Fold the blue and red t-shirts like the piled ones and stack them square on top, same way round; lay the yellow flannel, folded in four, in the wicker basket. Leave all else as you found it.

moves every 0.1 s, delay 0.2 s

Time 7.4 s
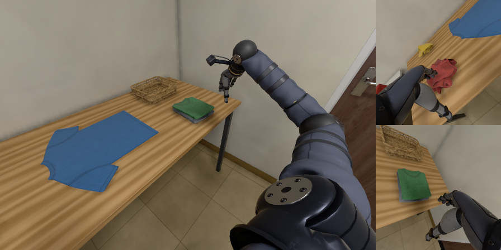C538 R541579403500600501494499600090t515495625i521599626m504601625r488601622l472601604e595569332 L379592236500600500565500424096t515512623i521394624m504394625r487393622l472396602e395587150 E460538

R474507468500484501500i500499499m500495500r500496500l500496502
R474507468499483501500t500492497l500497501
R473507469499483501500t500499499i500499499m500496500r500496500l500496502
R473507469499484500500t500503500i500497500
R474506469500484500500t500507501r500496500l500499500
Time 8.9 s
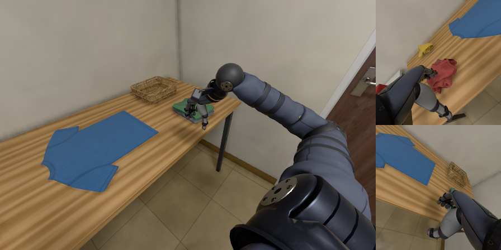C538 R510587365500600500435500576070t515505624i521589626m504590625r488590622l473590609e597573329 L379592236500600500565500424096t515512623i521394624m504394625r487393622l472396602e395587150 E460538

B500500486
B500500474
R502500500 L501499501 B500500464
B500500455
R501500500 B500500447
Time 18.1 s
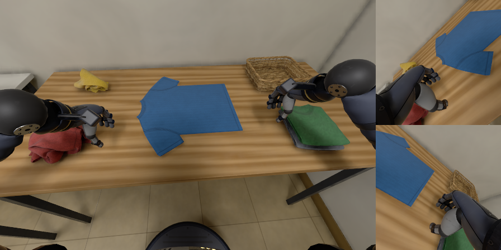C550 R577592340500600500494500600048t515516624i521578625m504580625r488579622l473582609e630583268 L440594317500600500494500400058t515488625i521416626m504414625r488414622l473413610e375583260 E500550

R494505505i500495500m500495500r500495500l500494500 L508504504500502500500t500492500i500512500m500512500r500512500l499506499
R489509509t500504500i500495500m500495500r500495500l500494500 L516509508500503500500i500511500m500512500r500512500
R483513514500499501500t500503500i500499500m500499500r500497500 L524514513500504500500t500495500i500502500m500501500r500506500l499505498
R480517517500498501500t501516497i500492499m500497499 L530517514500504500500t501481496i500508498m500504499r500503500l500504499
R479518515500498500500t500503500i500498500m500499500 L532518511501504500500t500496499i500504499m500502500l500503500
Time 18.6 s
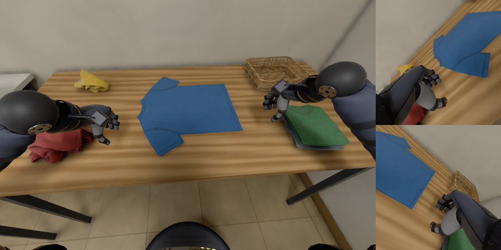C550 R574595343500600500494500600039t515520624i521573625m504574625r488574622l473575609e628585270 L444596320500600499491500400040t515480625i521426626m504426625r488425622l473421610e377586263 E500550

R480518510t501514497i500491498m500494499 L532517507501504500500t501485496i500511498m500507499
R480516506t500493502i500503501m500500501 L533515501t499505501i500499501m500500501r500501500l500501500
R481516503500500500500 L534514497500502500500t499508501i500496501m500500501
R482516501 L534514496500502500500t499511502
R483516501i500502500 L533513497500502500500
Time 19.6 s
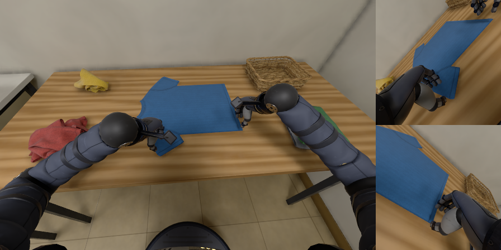C550 R555613349500600500492500600036t515522625i521572625m504573626r488573622l473575609e615597279 L477613322500600500482500402036t515478624i521428625m504428626r488427622l473425609e403604282 E500550

R499510500 L504510496
R499505500 L501505498
L500502499
R500500500
hold
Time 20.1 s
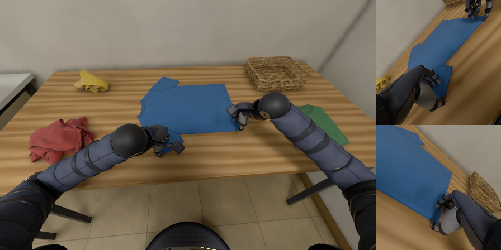C550 R554619349500600500492500600036t515522625i521572625m504573626r488573622l473575609e614600277 L480619320500600500482500402036t515478624i521428625m504428626r488427622l473425609e405607281 E500550

R501500500501500500500 L500500500501500500500
R501503499504500500500 L500504500504500500500
R500506499507500500500 L500508499507500499500
R500506499 L500507499506500499500
R500505499502500501500 L500505500
R500503501 L500504501
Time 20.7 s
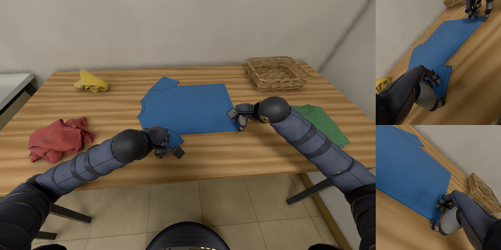C550 R554620349500600505492495600036t515522625i521572625m504573626r488573622l473575609e615600274 L480620320501600505482505402036t515479624i521428625m504428626r488427622l473425609e404608278 E500550

R500503501 L500503501
R500503500 L500503500
R500504500
R500505500t500499500
hold
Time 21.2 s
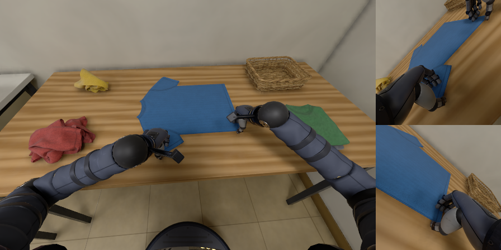C550 R554622349499600507492493599035t515522625i521572625m504573626r488573622l473575609e616601273 L481622320501600508482508402036t514479624i521428625m504428626r488427622l473425609e403609277 E500550

Rt500498500 Lt501501501
R500504500
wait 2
R500504501499500499500t500502500i500498500m500499500r500494500l500494500 L500503501t501496500i500502500m500502500r500506500l500507500
R500504502498500499500t501510498i500494499m500497499 L501503502498500500500t501489498i500506499m500504499
R499504503497500500500t501520495i500489497m500494498r500495500 L501503504497500501500t502477494i500512498m500507498r500506500
R500503504497500500500t503533488i499483495m500490497r500497500l500498500 L501502505497499501500t504465487i499518495m500511497r500504500l500503500
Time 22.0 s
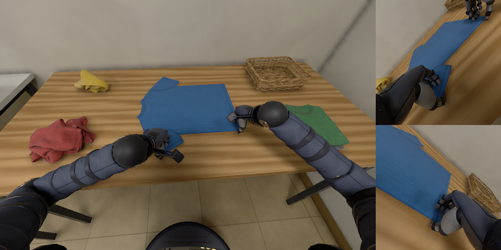C550 R554622350500600506492494599034t515522624i521571625m504572625r488570622l473572609e616601274 L481622320501600507482507402034t515477625i521429625m504429626r488430622l472429609e403609277 E500550

R500502504t503528488i499484495m500491497r500497500l500498500 L501500504t504469486i499517495m500511497r500504500l500503500
R500502502t503522490i499486496m500491498r500496500l500496500 L500501502499500500500t502485493i500511497r500504500l500504500
R500502501i500486496m500493499r500496500l500496500 L500501502t501491497m500505499r500505500l500505500
R500502502r500496500l500495500 L500502502t500497500i500508498m500503500r500504500l500505500
R500503503t503517491i500484495m500494499r500495500l500495500 L501503503r500504500l500504500
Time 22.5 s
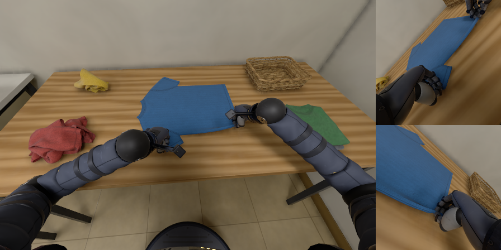C550 R554623351500600503492497600000t516547618i520560623m504560622r488564622l473566609e614601275 L481623322500600503482503402000t517451617i521441623m504440623r488437622l472435609e405609278 E500550

R500504503t502514494i499487496m500495499r500495500l500495500 L500503503t500500501i499506499m500502500r500504500l500504500
R500504503t501509497i499490497m500497500 L500503503t499504503i500503500m500501501
Rt500503500i499493499m500499501r500497500l500497500 L500503502t499506503i500501500m500500501
Rt500499501i500495499 Lt499506503r500502500l500501500
Rt500497502i500497500m500500501r500498500l500498500 Lt500505502i500499501l500502500
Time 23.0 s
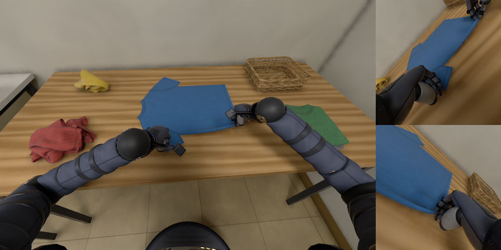C550 R554622352499600504492496600000t516546619i521559624m504558623r488557622l472559609e614601276 L481623323501600503482503402000t516455620i521442624m504442624r488443622l472441609e405609279 E500550

R500505500t500496502r500498500l500498500 Lt500504502
Rt500495502i500499500m500501501 Lt500504501i500498501
Rt500496502 Lm500499501r500501500
Rt500496502i500501501 Lt500502501
Rt499497501 Lt500502501
Rr500499500l500499500
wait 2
Rt500503500i500499500m500500501 Lt500499499i500500501m500500501
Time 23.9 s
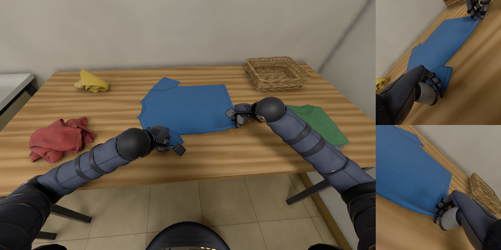C550 R553622352499600504492496600005t515537623i521557625m504557624r488554622l472556609e614601276 L481622323501600503482503402005t515462623i521443624m504442624r488446622l472444609e405609279 E500550

R500505501t501509498i500496499m500498500 L500503501t501490497i500504499m500502500
R500504501t502518493i499491496m500496498 L500502502t502480491i499510496m500505498l500501500
R500504501t504529485i499484493m500492497r500498500l500499500 L500502502t504469484i499516493m501509496r500501500
R500504501t505535480i499480491m501491496 L500502502t505469482i499518492m501509496
hold
Rm501492496l500499500 Lt505470482i498519492m500509496r500501500l500501500
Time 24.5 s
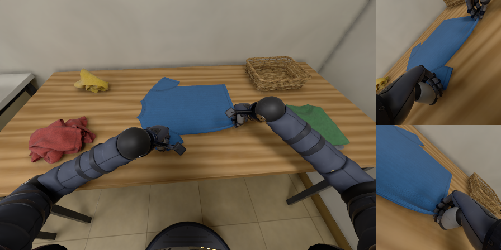C550 R553622353500600504492496600000t516542623i521556624m504555624r488553622l472555609e614601276 L481622323501600503482503402000t515456622i521445624m504445624r488446622l472444609e405608279 E500550

R501504501t506534480i501478490m500491496r500499500l500498500 Lr500502500l500502500
Lt505470482m500510496
Li502519491
Rt506534480m500491496r500499500 Lr500501500
Lt508469482l501501500
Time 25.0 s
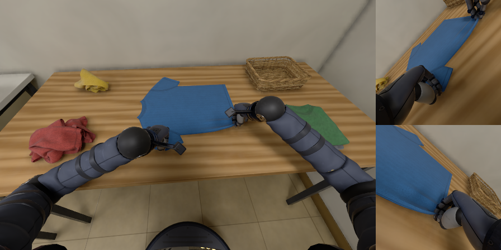C550 R553622353500600504492496600000t515543623i521556625m504554624r488551622l472553609e613601276 L481622324501600503482503402000t512455621i517445624m503445624r488448622l472446609e405608279 E500550

Li498519491m501511495
Rt505534479i498478490l500499500
R500503500 L500501501r500501500
R500501501497500500500m501491496 L500495502499500500500
R500498502496500500500r500499500 L500487504498499501500t507469481
R500494503496500499500t506535479 L500479507497498501500m501512495
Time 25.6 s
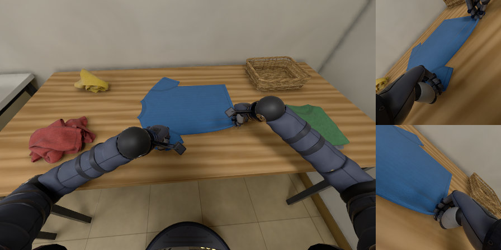C550 R553622353500600504492496600000t515543623i521555625m503553624r488550622l472552609e613601277 L481622324500600503482503402000t513454621i521446624m504445625r488449622l473447609e405608279 E500550

R500491504496500499500m502491495 L500474510496497501500
R500490505495500500500 L499474512495497501500e507481524
R499490506495500500500i499477489 L499476514495498500500l500501500e501473524
R499490507496500499500 L498478518496498500500i498519491e496468523
R499492508496500499500 L498480521496498501500e496466522
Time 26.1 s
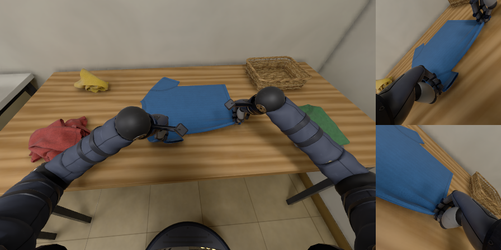C550 R553619354500600496492504600000t515543623i521556625m504553624r488549622l472552609e611599281 L481612327499600497486497401000t513454621i521446624m504445625r488450622l473447609e410603288 E500550

R500493509496500500500 L498482523496498501500e497467519
R500493509497500500500 L499484525496498500500e498470515
R500494509497500500500 L498486526497498500500r500501500e500473513
R498495509496500500500 L498489526497498500500e500475511
R498496510496500500500 L497490526497498500500e501477510
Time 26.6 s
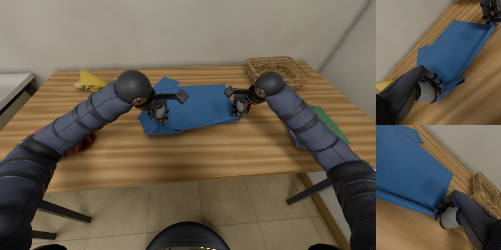C550 R553615358501599488492512599000t515543623i520556625m505553624r488549622l472552609e607596287 L480601338499599489490489401000t515453621i524448624m504445626r488450622l473448609e408586299 E500550

R499496510497500499500 L497491527497498500500e505482509
R499497510497500499500 L498493529497498500500
R499497510497500500500 L498495528497498500500
R500499508 L498497522
R500499506499500500500 L498498515499499500500m501512494
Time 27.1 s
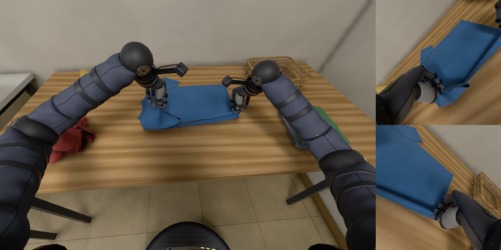C550 R553612363502598482492518598000t515543623i520556625m505553624r488549622l472552609e603593293 L478596353499598482494482402000t515453621i524448624m504445626r488451622l473448609e410575304 E500550

L499499507
hold
hold
hold
hold
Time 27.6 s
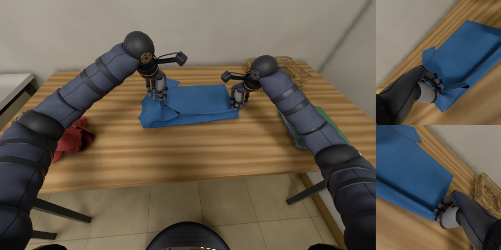C550 R552612366502598479492521598000t515543623i520556625m505553624r488549622l472552609e601592296 L478595360499598480495480402000t515453621i524447624m506445626r488451622l473448609e413574306 E500550

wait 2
L500500500
hold
R500500500499500500500 L500500501
R500500502 L499500507499500500500
R500499505499500500500 L499500514498499500500
R500499508498500499500 L498501521498498501500
R500499510497500499500 L497503526497498501500
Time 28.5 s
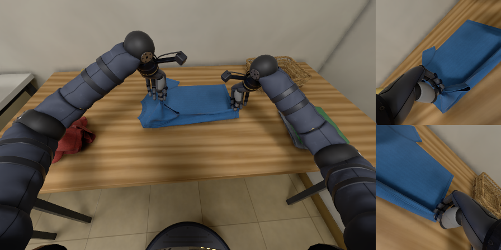C550 R552612366502598479492521597000t515543623i520556625m505553624r488549622l472552609e601592296 L477595362499598479495479402000t515453621i524447624m506445626r488451622l473448609e413574307 E500550

R500500510497500500500 L497504528497498500500
R499500509497500500500m500490495 L497504528497498500500
R499500509497500500500 L498505527497498500500
R499501510497500500500 L498507526497498500500
R499503510497500499500 L498511526497498500500
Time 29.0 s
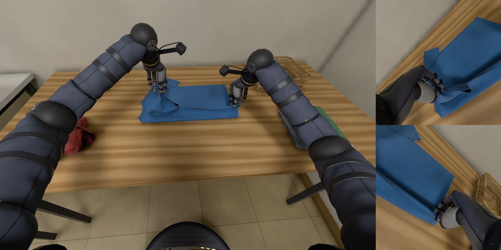C550 R552612371502596473492527596000t515543623i520556625m504553624r488549622l472552609e597589300 L476597375499596473499473404000t515453621i524447624m506445626r488451622l473448609e421570310 E500550

R499504509496500499500 L497513526497498500500
R500506508496500500500 L497516524497498500500
R500507508496500500500 L498519521497497500500
R500508507496500499500 L499520518497497500500
R499508505496500499500 L499522515497498500500
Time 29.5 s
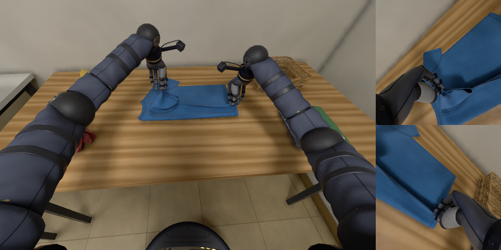C550 R552614376503594466492534594000t514543623i520556625m503553624r488549622l472552609e592586304 L475604389501594466502466406000t515453621i524447624m506445626r488451622l473448609e433567314 E500550

R500508504496500500500 L498524512496498500500
R499509504496500500500 L499525510496497500500
R500508503497500500500 L500521508497497500500
R500506501498500500500 L500516504
R500503500 L499508501e518494499
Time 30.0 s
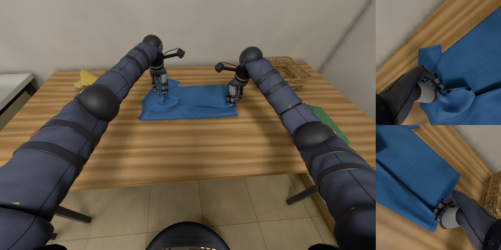C550 R551619378503591459493541591000t514544623i520556625m503553624r488549622l472552609e587585307 L474616395503591459507459409000t515452621i524447624m506445626r488451622l473448609e449563316 E500550

Le508498500
hold
hold
hold
Rt506534480 Lt505471483
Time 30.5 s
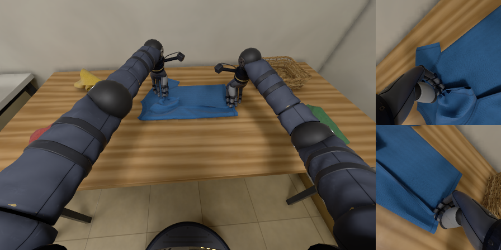C550 R551620378503591458493542590000t514544623i520556625m503553624r488549622l472552609e586585307 L474620396503591458507458410000t515452621i524447624m506445626r488451622l473448609e458560316 E500550

Rt504525487i500483493m501494497r500502500l500502500 Lt503479489i496513494m499508495r500497500l499498500e494504501
R500499499502500500500t502505498i500496498m501502500r499508500l500507500 L500499500501500500500t501499499i497502498m498500498r500492500l499492500
R500498499503500500500t500493502i500502500m501505501r500508500l500507500 L500499499503500500500t500511503i498496501m499497500l500493500
R500498500504500500500t500485502i498510500m500511501r500510500l501512500 L499498499504500501500t500520503i499488501m500491499r500490500l502492500
R500498501505500500500t500488502i499505500m500506501r500505500l501505500 L499498500505499501500t501516503i498493501m500496500r500495500l500495500
R500497505508500500500t500488500i500509500m500509500r500510500l500509500 L500497505507500500500t500514501i499490500m500492500r500490500l500492500
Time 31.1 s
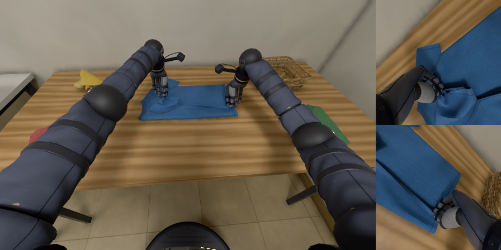C550 R551619378503592460493540591000t515542623i522556625m504556625r487555622l472557609e587585306 L474619396503592460507460409000t514455622i522445625m504443626r488445622l472442609e452564316 E500550

R500496509510500501500t500497500i500502500m500502500r500505500l500504500 L499497509509500500500t500504500i499497500m500497500r500495500
R498496512511500501500t500495500i500506500m500505500r500507500l500507500 L498496511510500501500t500504500i500495500m500494500r500493500l500492500
R498495512511500501500i500503500 L498495512511500501500m500497500l500495500
R499492512510500501500t500496500i500504500m500504500r500505500l500505500 L498492511511500501500t500503500i500496500m500496500r500496500l500495500
R500488513509500501500r500503500 L498489509511499500500t500503500r500497500
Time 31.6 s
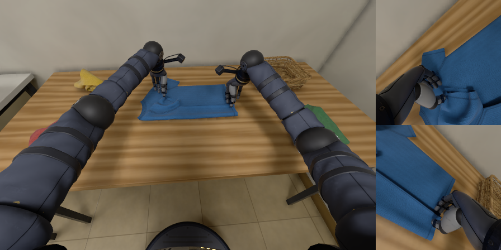C550 R551618382503597474492526596023t515528624i521566625m504566626r488566622l472568609e590588304 L473618400501596474508474404025t515473624i521434625m504434625r488434622l473432609e443570315 E500550

R500483513509500501500t500497500i500503500m500503500r500503500l500503500 L498483508511498500500t500503500i500498500m500497500r500497500l500497500
R499478513508500500500t500497500i500503500m500503500r500502500l500502500 L498479508510498501500t500503500i500498500m500497500r500497500
R499474513508500500500l500502500 L498475508510498501500m500498500l500498500
R499474513507500501500r500501500 L499473507510498501500
R499477511506500501500 L498477505509498501500
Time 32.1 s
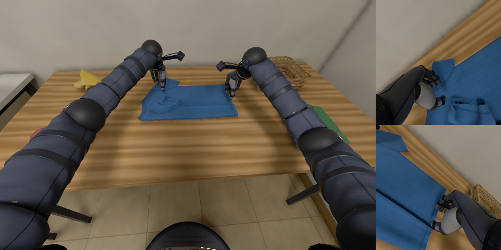C550 R551611390501600491492509599033t515523624i521571625m504571626r487572622l472574609e590586304 L472611406500600493511493401034t515477624i521429626m504429625r488428622l472426609e437572314 E500550

R499483508504500500500 L499483503506499501500
R500491504 L499491502
L500497501501499500500
hold
L500501500500500500500
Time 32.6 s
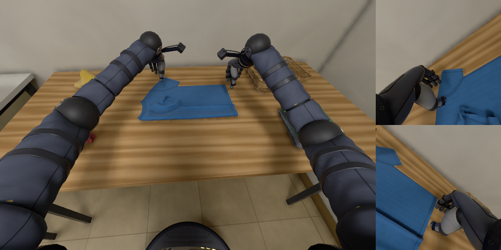C550 R550600395501600500492500600035t515522624i521572625m504572626r487573622l472575609e589582307 L471600409498600506513507401036t515478624i521428626m504428625r488427622l472425609e434570314 E500550

B501500500
B509500500
B524500500
L500502502 B538500501
B545500501
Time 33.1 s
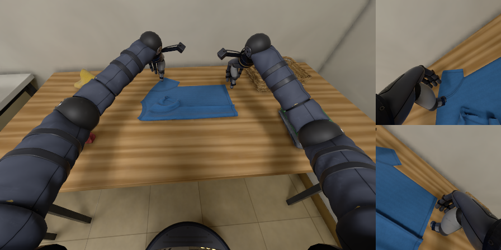C550 R550600396501600500492500600035t515522624i521572625m504572626r487573622l472575609e589583308 L471600409499600507514507401036t515478624i521428626m504428625r488427622l472425609e434571315 E500550

B544500501
B535500501
B519500500
hold
hold
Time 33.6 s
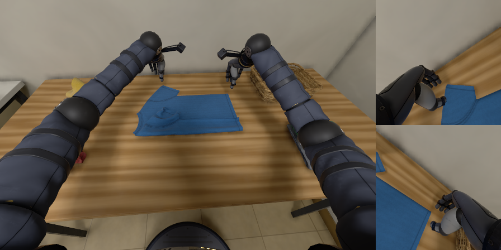C550 R550601395501600499492501600035t515522624i521572625m504572626r487573622l472575609e589582305 L471601408499600506514506401036t515478624i521428626m504428625r488427622l472425609e434570312 E500550

hold
hold
hold
hold
hold
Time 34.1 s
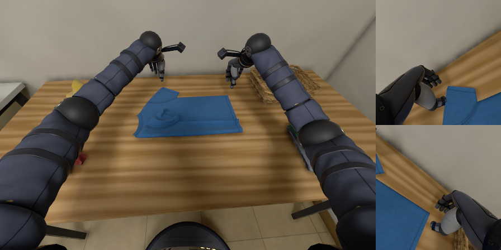C550 R550600396501600500492500600035t515522624i521572625m504572626r487573622l472575609e589583308 L471600409499600507514507401036t515478624i521428626m504428625r488427622l472425609e434571315 E500550

hold
hold
R500502501 L500502502500501500500
R499505503 L498505504499505500500
R498509504 L496509507498510500500
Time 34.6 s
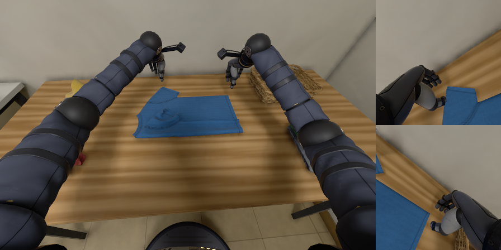C550 R550600395501600500492500600035t515522624i521572625m504572626r487573622l472575609e589582307 L471600409499600507514507401036t515478624i521428626m504428625r488427622l472425609e434571314 E500550

R497514505 L495513510497514500500
R497518507 L494517512496516500500
R498519507 L495519512497515499500
R498519506 L496519511498512499500
R498518504 L498518508499507500500
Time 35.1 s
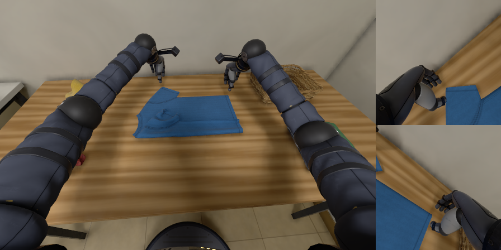C550 R549606398501600499492501600035t515522624i521572625m504572626r487573622l472575609e587584307 L469606413499600502494502400036t515478624i521428626m504428625r488427622l472425609e437570314 E500550

R499518503 L499518505500503500500
R501518503 L500519504
R501518502 L500518504
R500514501 L500513502
R500509500 L500509501500500501500
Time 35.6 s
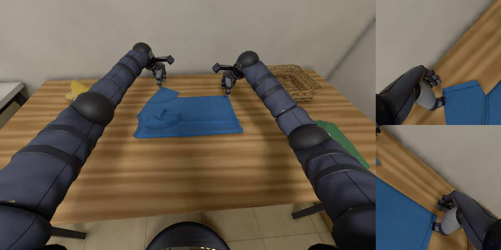C550 R549616400501600499492501600035t515522624i521572625m504572626r487573622l472575609e585587306 L468617417500600500482500402036t515478624i521428626m504428625r488427622l472425609e445568315 E500550

R500504500
hold
L500500500
hold
hold
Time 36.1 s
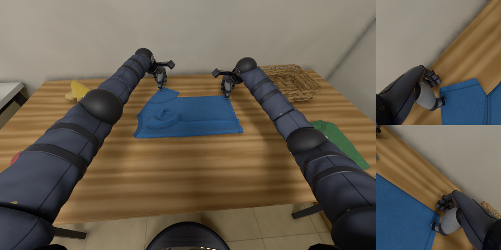C550 R549621401501600500492500600035t515522624i521572625m504572626r487573622l472575609e584589305 L468621417500600500482500402036t515478624i521428626m504428625r488427622l472425609e450566316 E500550

hold
R500500500500500501500
R499501499 L500500499500500499500
R500502499501500501500 L500501499
R500503499 L499502499
R500503500500500500500 L500502500
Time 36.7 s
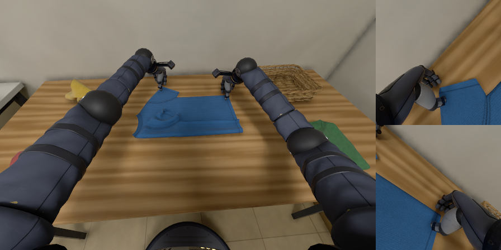C550 R548621400500600500492500600035t515522624i521572625m504572626r487573622l472575609e584589305 L468621417500600500482500402036t515478624i521428626m504428625r488427622l472425609e450567316 E500550

R500504500 L500502500
R500504500 L500501500
hold
R500504500 L500502500
Rt501500500 L500503501
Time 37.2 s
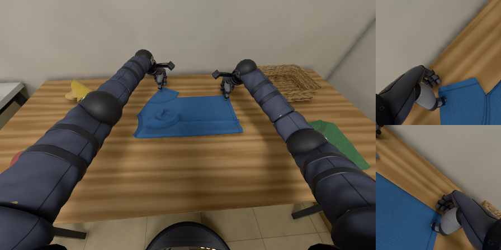C550 R549622401499600500492500600036t515522624i521572625m504572626r487573622l472575609e585590305 L468622417501600500482500402036t515478624i521428626m504428625r488427622l472425609e450567316 E500550

L500503501
hold
R500505500
Lt501500500
hold
Rt501503500i500498500m500499500r500494500l500494500 L500502500t501497500i500502500m500501500r500507500l500506500
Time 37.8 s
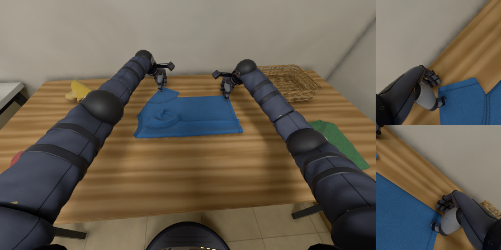C550 R549622401499600500492500600036t515522624i521572625m504572626r487573622l472575609e585590305 L468622417501600500482500402036t514478624i521428626m504428625r488427622l472425609e451566316 E500550

R500504499499500500500t501512498i500494499m500496499 L500503499499500500500t501489498i500506499m500503499
R500504498498500500500t500501500i500499500m500499500 L499503499498500500500t500499500i500501500m500501500r500505500
R500504498t501513498i500493499m500496499r500497500l500497500 L500503499t501487497i500507498m500504499r500503500l500503500
R501504498499500500500t500499501i500499500m500497500r500499500l500499500 L501503498499500501500t502478493i500512497m500507498l500503500
R501504497t501507498i500496499m500497499r500498500l500498500 L499503498t504465485i500520494m500511497
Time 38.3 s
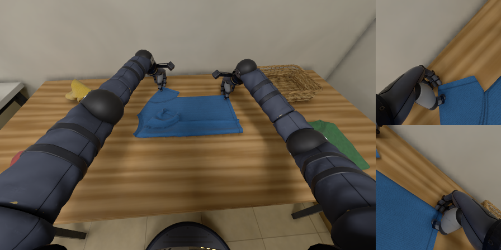C550 R549622400499600498492501600027t515528623i521569625m504570625r487567622l472569609e585590305 L468622417500600498482498402028t515473624i521432625m504430625r488434622l472431609e451566316 E500550

R500504497t502521493i500489497m500493498r500497500l500497500 L499502498t504471486i500517494m500510497r500502500l500503500
R501504497t504533484i499481493m500490496 L499502498t503480490i499514495m500508498r500504500l500504500
R501503497t504529486i499483494m500490497r500497500l500497500 L499503497t503481490i498516494m500506499r500505500l500505500
R501502497t503522489i499485495m500492498r500497500l500496500 L499503497t503480490i498518494m500506499r500505500l500504500
R501503497r500497500 L498504497t504479489i499519493m501507498r500504500l500504500
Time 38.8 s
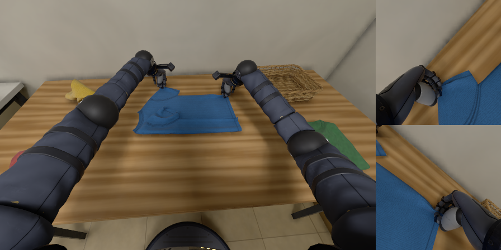C550 R549623398499600498492502600000t517545619i521560623m504561622r487563622l472565609e585591305 L468623415500600498482498402000t516453618i521440623m504441622r488438622l472436609e447570315 E500550

Rt503522488i500482493m501493498r500496500l500497500 L498505497t504478488i500521492m501507498r500504500l500503500
R501504497t503523487i500480493m501492498r500496500l501497500 L498505497499500500500t505477487m501508497r500503500l500503500
R500505497i499479492l501497500 L498505497i500522491r500503500l500503500
Rt502524486m500491497r500497500l500497500 Li500523491m500509497
Rt502525485i497478491m500491496l500497500 Lt505477486
